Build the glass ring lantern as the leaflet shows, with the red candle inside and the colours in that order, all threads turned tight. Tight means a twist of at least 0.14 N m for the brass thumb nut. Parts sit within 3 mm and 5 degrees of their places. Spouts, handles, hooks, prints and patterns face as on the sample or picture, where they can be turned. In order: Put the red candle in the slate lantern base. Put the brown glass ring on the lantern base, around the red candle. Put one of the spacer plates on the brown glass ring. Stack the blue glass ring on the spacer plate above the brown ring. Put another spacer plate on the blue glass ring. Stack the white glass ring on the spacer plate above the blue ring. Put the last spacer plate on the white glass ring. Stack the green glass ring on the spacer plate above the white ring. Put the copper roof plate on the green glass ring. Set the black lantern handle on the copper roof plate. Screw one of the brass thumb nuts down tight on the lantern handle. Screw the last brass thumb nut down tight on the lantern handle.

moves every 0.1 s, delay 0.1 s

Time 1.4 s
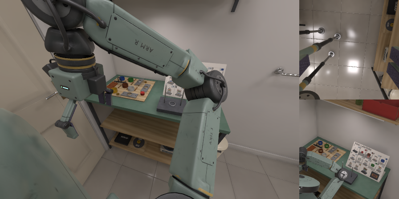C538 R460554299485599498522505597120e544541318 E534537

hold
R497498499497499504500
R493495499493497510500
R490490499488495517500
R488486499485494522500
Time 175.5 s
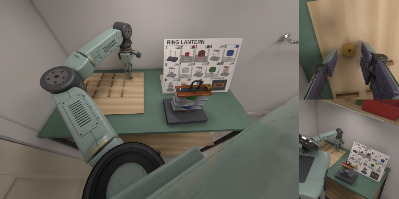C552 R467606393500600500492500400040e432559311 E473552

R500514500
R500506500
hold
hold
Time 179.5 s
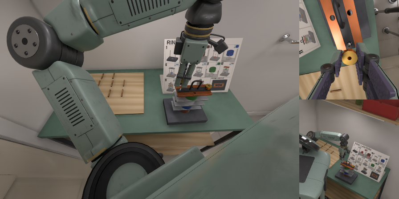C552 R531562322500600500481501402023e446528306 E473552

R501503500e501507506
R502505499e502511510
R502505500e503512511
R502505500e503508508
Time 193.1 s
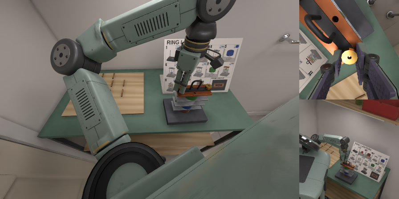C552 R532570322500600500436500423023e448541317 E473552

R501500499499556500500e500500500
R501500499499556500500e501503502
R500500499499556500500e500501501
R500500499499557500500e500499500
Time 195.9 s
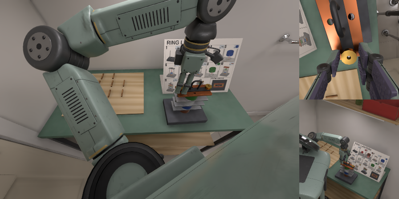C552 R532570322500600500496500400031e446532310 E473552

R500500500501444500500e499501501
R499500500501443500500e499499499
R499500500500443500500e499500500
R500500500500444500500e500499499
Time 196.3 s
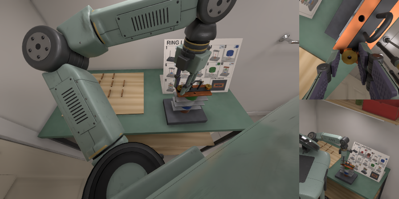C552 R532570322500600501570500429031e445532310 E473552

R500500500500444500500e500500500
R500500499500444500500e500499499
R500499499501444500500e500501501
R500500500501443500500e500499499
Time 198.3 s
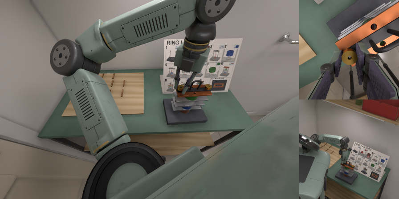C552 R532570322501600501588500452023e448541317 E473552

R501501500499557501500e502502502
R501501500500556501500e502501502
R501501500500556500500e500500500
R500501500500557500500e498497498
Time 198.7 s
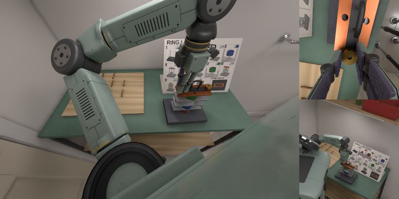C552 R532570322500600500514500401023e448541317 E473552

R500501499500557500500e500500500
R500501499500557500500e501502501
R500501499499556500500e501501501
R500501499499557500500e501500500
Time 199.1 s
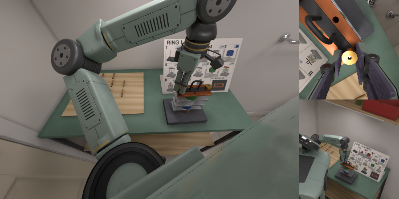C552 R533570322500600500445500416023e448541317 E473552

R500501499500557500500e500497498
R500501499500558500500e500499499
R500501500500556501500e501502502
R500501500500556501500e501502502
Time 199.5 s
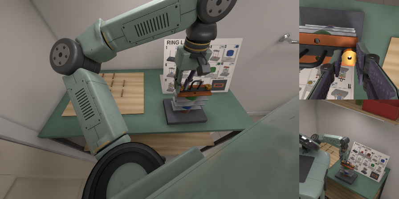C552 R533570322500600500401500484023e448541317 E473552

R500501500500556500500e500501500
R500501500500553500500e499499499
R500501500500535500500e499498498
hold
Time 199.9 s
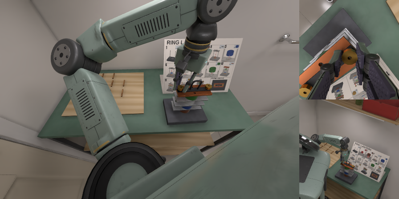C552 R533570322500600500425500566023e448541317 E473552

R500501500500502500500
hold
R500501500500498500510
R500501500500488500508
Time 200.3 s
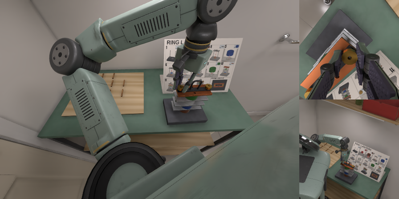C552 R533570322500600501428500569023e448541317 E473552

R500501500500475500500
R500499500500461500500
R500499501500450500500e496478484
R500500501500445500500e497486489
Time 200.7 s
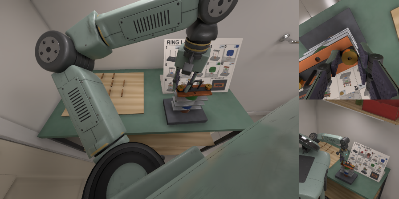C552 R533570322500600500406500534031e447535313 E473552

R500501501500443499500e499497497
R500500500500444499500e499501500
R500500500500443500500e500501501
R500500500500444500500e501499500
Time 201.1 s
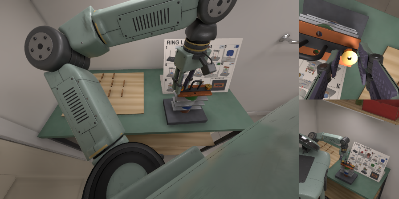C552 R533570322500600500412500453031e446532310 E473552

R500500500501444500500e500502501
R500500500501443500500e500500500
R500500500500443500500e500497498
R500500501500444500500e499498498
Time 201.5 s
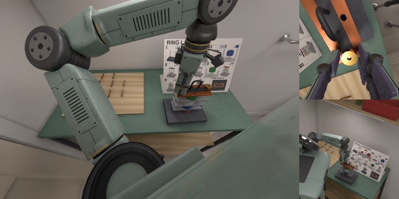C552 R533570322500600500475500403031e446533310 E473552

R500500500500444500500e500503502
R500500500500443500500e499502501
R499500500500443500500e499503502
R499500500501443500500e499500499
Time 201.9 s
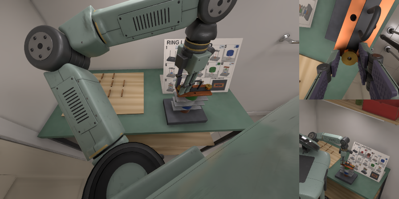C552 R532570322500600500554500416031e446532310 E473552

R500500500501444500500e499497497
R500500499500445500500e500498498
R500500499500444500500e500502502
R500500500500443500500e500502502
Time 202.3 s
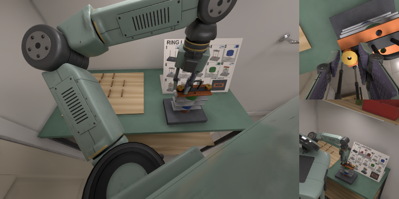C552 R532570322500600500598500482031e446532310 E473552

R500500500500444500500e500502502
R500500500500444500500e500499499
R500500500500447500500e500499499
R500500500500466500500
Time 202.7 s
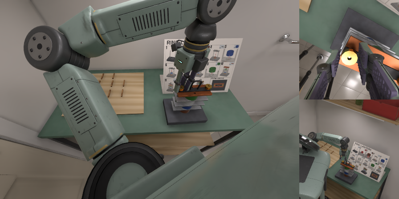C552 R532570322500600500580500560031e446532310 E473552

R500500500500488500500
hold
hold
hold
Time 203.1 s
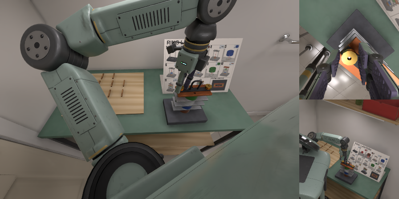C552 R532570322500600500566500575031e446531309 E473552

hold
R501501499
hold
R500500500
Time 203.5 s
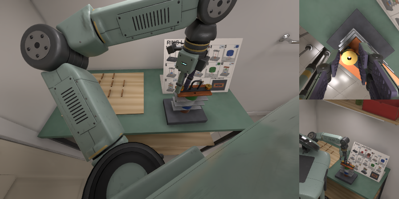C552 R532570322500600500566500575031e446531309 E473552

hold
hold
R500500500500511500487e502509507
R500500500500524500500
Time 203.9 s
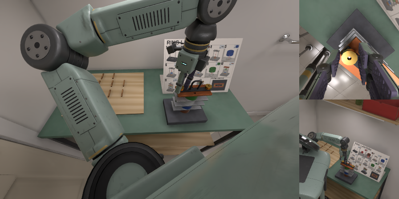C552 R532570322500600500568500574031e446531309 E473552

R500500500500539500500
R500500501500550500500
R500500500500556500500e505515512
R500500500500556500500e501504503
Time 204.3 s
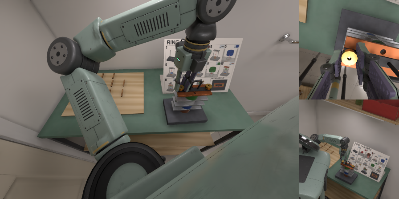C552 R532570322500600500598500521023e448540316 E473552

R500500500500556500493e499499499
R500500500500556500504e500500500
R500500500500556500500e501502502
R500500500500556500500e500500500
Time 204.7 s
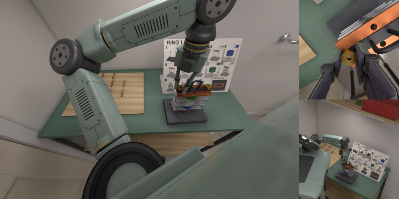C552 R532570322500600500582500443023e448541317 E473552

R500500500499556500500e500499499
R500500500499556500500e500499499
R500500500500556500500e500500500
R500500500500557500500e501502502
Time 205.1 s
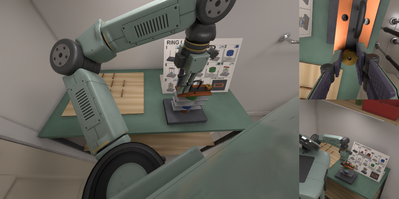C552 R532570322500600500514500401023e448541317 E473552

R500499500500556500500e501500500
R500499500500556500500e500498499
R500499500500556500500e500498499
R500499500500557500500e501499500
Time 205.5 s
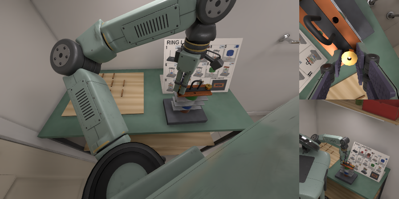C552 R533571322500600500437500423023e448541317 E473552

R500499500500556500500e502502502
R500499500500553501500e502501502
R500499500500541501500e503502503
R500499500500528500500e501499500
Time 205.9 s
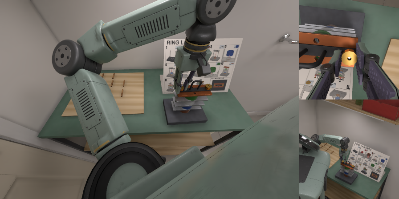C552 R533570322500600500400500490023e448542317 E473552

R500499500500520500500e499495497
R500499500500519500500
R500499500500518500500e500498499
R500499500500521500500e500495497
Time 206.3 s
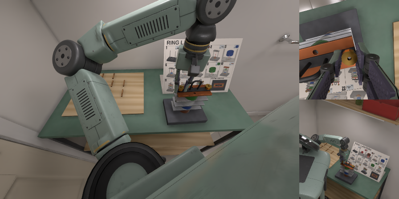C552 R532571322500600500402500521023e448542318 E473552

R500499500500534500500e500497498
R500499500500544500500e503503503
R500499500500532500500
hold
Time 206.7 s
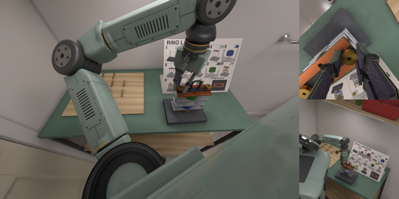C552 R532571322500600500424500565023e448542317 E473552

hold
hold
hold
hold
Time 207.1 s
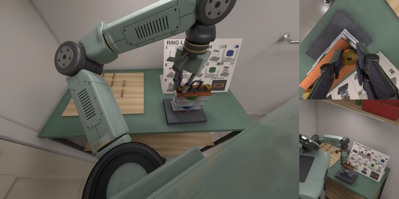C552 R532571322500600500427500568023e449543318 E473552

R501498500
hold
hold
R500500500
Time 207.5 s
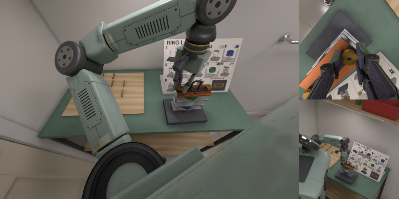C552 R532571322500600500427500568023e449543318 E473552

hold
hold
hold
R501498500500489500510
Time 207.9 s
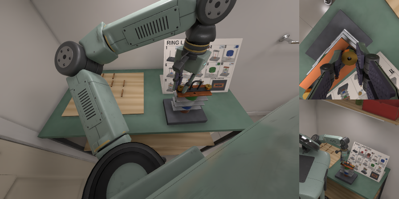C552 R532571322500600500427500568023e449543318 E473552

R501497500500476500508
R501498500500461500500
R500500500500450500500
R500500501500444500500e495478483
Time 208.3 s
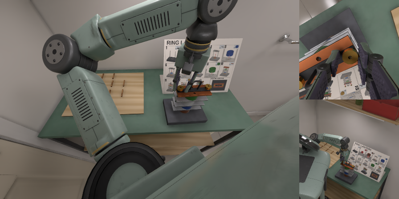C552 R533570322500600500409500542031e448538315 E473552

R500499500500443500500e498489491
R500499500500444500500e500500500
R500500500500443500500e499501500
R500500501500444500500e499502501
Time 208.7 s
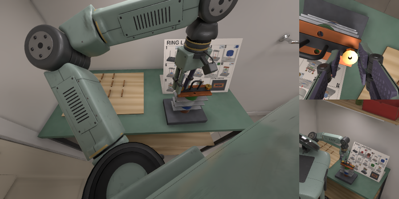C552 R533570322500600499412500453031e446532310 E473552

R500500500500444500500e499501500
R500500500501443500500e499501500
R499500500501443500500e499499499
R499499500500444500500e500501501
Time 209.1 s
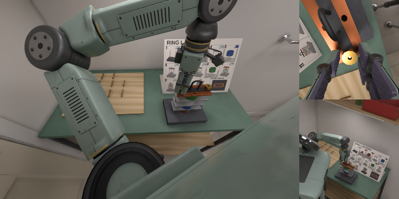C552 R533570322500600500475500403031e446532310 E473552

R500500500500444500500e500499499
R500500500500444500500e500501500
R500500500500444500500e500500500
R500500500500444500500e500501501
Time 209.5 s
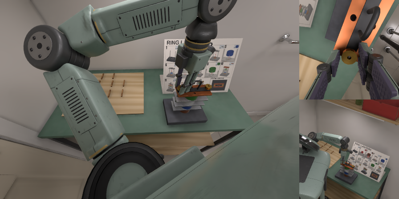C552 R533570322500600500554500416031e446532310 E473552

R500500500500443500500e499499499
R500500499500444500500e500501501
R500500499500444500500e500499499
R500500500500444500500e500500500
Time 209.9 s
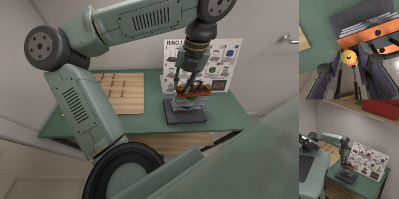C552 R533570322500600500596500473031e446532310 E473552

R500500500500443500500e500500500
R500500500500443500500e500500500
R500500500500447500500e500498498
R500500500500467500500e500499499
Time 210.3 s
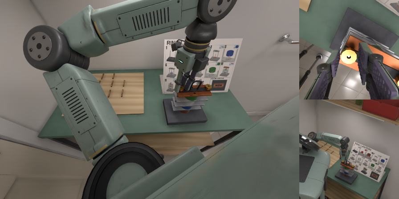C552 R533570322500600500580500560031e446532310 E473552

hold
hold
hold
hold
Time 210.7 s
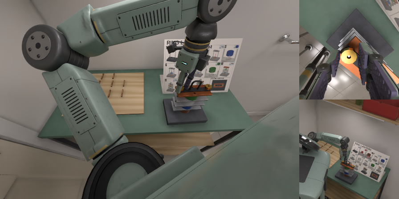C552 R533570322500600500567500575031e446532310 E473552

hold
R500501500
hold
hold
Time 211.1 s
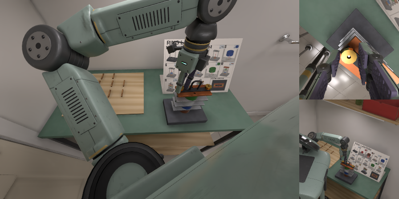C552 R533570322500600500567500574031e446532310 E473552

hold
R500500500500511500487
R500500500500524500500
R499501500500539500500e505524518
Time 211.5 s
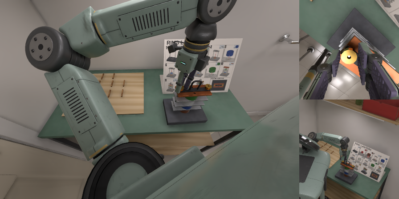C552 R533570322500600500575500567027e446533311 E473552

R499501500500550500500
R500501501500555500500e505518513
R500501501500554500493e501503502
R500501501500540500500e499499499
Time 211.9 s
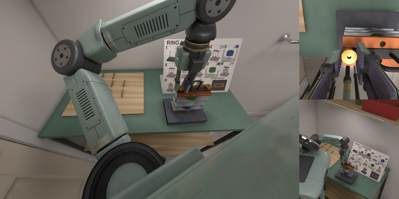C552 R532570322500600500600500501023e448542317 E473552

R500501501500527500504e499498498
R500501501500521500500e498496497
R500501501500519500500
R500501501501518500500
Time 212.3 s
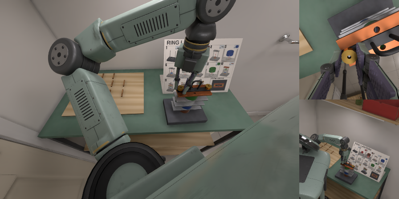C552 R532570322500600500592500461023e448541316 E473552

R500501501500520500500e500500500
R500501501500534500500e499499499
R500502501500548500500e500502501
R501502501500554500500e500502501
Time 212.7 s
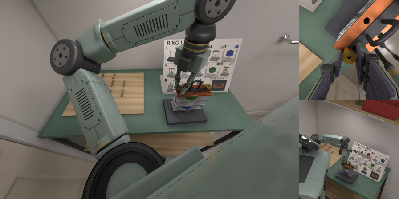C552 R532570322500600500568500427023e448541317 E473552

R501502501500556500500e499497498
R501502500500556500500e499497498
R501502500500556500500e500502501
R501502500500556500500e501505503
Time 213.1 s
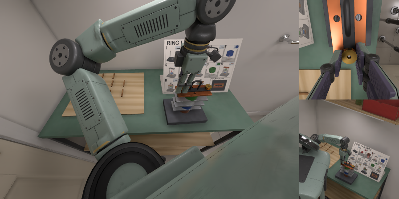C552 R532570322500600500492500400023e448541317 E473552

R501502500499553500500e500500500
R501502500499542500500e500500500
R501502499500528500500e499498498
R501502499500521500500e498496497
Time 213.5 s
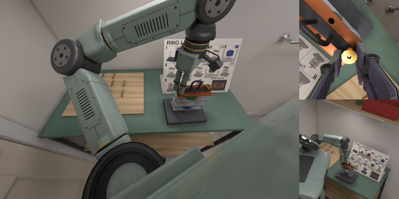C552 R532570322500600500436500423023e448541317 E473552

R501502499500519500500
R501502499499518500500e501505504
R501502499499521500500e500501500
R501502499499534500500e500501500
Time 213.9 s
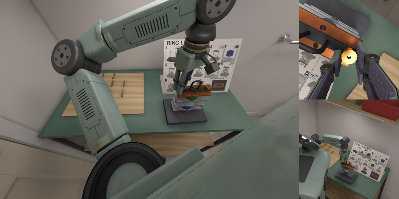C552 R532570322500600500414500449023e448542317 E473552

R501502499500548500500e501503502
R500501498500554500500e500501501
R500501498499553500500e498496497
R500501498499540500500e499497498
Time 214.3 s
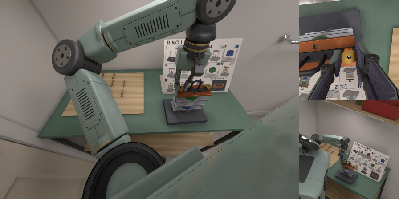C552 R532570322500600500401500514023e448542317 E473552

R500501498499528500500
R500501498499520500500e501501501
R500501498499519500500e499495496
R500501498500519500500
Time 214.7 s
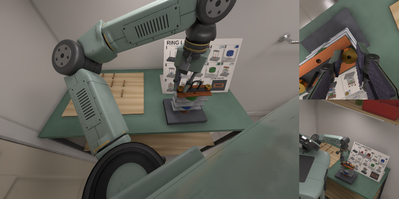C552 R533570322500600500415500553023e448542317 E473552

R499501498500517500500
R499501498500511500500
hold
hold
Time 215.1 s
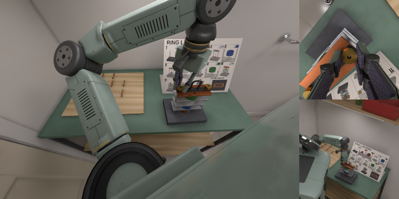C552 R532570322500600500427500569023e448543318 E473552

R500500500500500500500
hold
hold
hold
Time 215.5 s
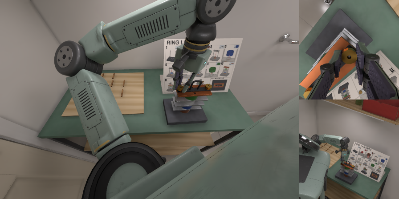C552 R533570322500600500428500569023e449543318 E473552

R499501499499488501510
R499502499499475501508
R500502498500460500500
R500501499500450500500
